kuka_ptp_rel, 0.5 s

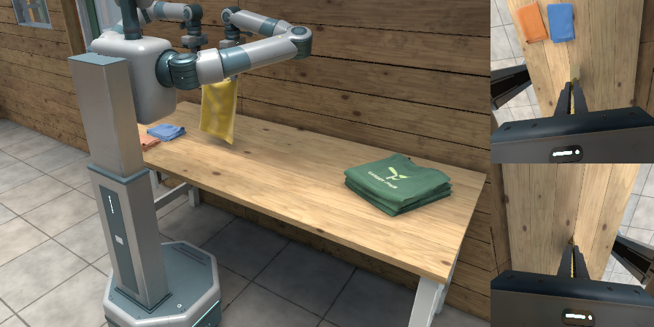R joints 99 39 -76 128 108 -101 1, 446 -156 1176, 0 0 -100, -100 0 0, 5. L joints 108 27 -87 122 110 -91 6, 447 66 1176, -1 1 -100, 100 0 -1, 7. Torso joints 784. Base. Camera -887 -1212 1648, 70 53 -47, 59 -81 -3

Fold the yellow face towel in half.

R: GRIP(6.6)
L: GRIP(7.2)
